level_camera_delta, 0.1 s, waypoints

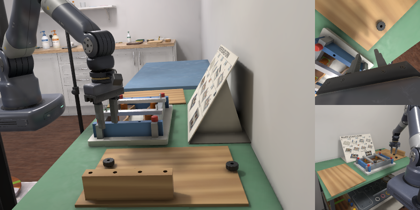R -163 274 789, 0 100 0, -59 0 -81, 41. Base. Camera 379, -2 28 96, 100 7 0

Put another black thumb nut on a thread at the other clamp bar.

R505516435500467500500 B500500500
